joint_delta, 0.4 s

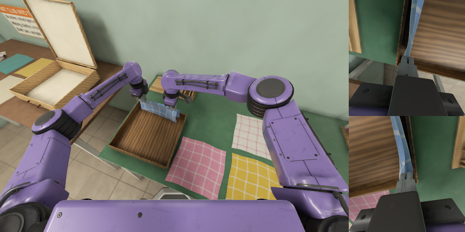R joints 100 6 65 70 -54 -83 15, 569 6 124, 10 -3 -99, 94 -34 11, 2. L joints 74 30 105 70 -75 -104 -39, 631 180 126, 11 -3 -99, -94 33 -11, 2. Torso joints 757. Base. Head 0 55. Camera 123 0 682, 57 0 -82, 0 -100 0

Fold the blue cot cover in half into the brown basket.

R541472427657338589688501 L408656510738353665521501 B500500500
